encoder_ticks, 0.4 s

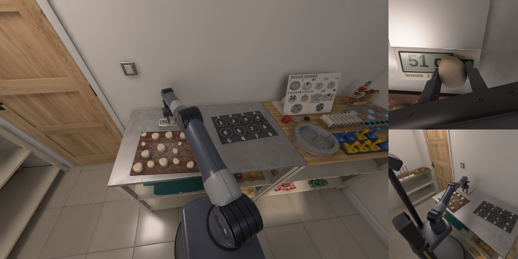R joints -15 79 19 0 82 1, 721 177 41, 1 0 -100, 25 -97 1, 44. Torso joints 543. Base. Head -10 48. Camera 20 140 706, 66 -12 -74, -18 -98 0
1876,2941,2266,2043,2977,2055,44,543,0,0,2048,1933,2595

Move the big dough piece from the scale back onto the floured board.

1875,2806,2463,2043,2914,2057,43,543,0,0,2048,1934,2595
